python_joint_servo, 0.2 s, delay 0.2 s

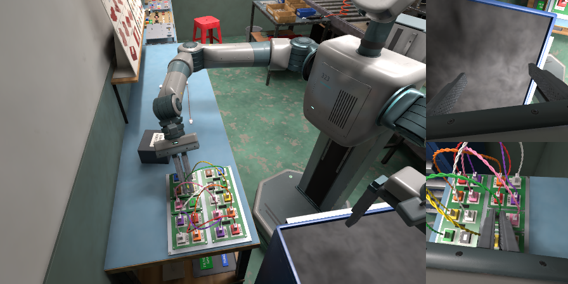R joints 89 33 -89 92 -73 55 -15, 672 -16 886, 8 62 -78, 93 -33 -16, 8. L joints 129 68 -100 116 -65 107 -130, 453 400 1063, 0 0 -100, 0 -100 0, 128. Torso joints 584. Base. Camera 805 403 1509, -33 -63 -70, -88 47 -1
right.servo_j([1.547, 0.583, -1.560, 1.610, -1.277, 0.959, -0.253])
right.gripper.move(0.008)
left.servo_j([2.249, 1.187, -1.750, 2.024, -1.141, 1.862, -2.264])
left.gripper.move(0.128)
torso.move(0.584)
base.move(0.000, 0.000, 0.000)

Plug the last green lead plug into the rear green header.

right.servo_j([1.524, 0.564, -1.572, 1.609, -1.308, 0.929, -0.238])
right.gripper.move(0.000)
